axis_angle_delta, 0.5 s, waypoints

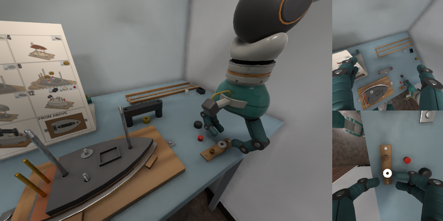R 365 -180 25, 3 -8 -100, 92 38 -1, 30, tips 0 -24 129, 12 23 131, -12 23 131. L 536 64 402, 48 -16 -86, -4 -99 16, 126, tips 0 75 145, 12 -74 147, -12 -74 147. Base. Head -8 32. Camera 197 -12 225, 84 -12 -53, -14 -99 0

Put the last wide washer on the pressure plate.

right position: -0.2 0.4 -2.6; rotation: 0.76 -0.64 -0.09 0.1; gripper: 2.9; thumb: 0.0 0.0 0.0; index: 0.0 0.0 0.0; middle: 0.0 0.0 0.0
left position: 0.0 0.0 0.0
base: 0.0 0.0 0.0
head: -0.1 -0.1
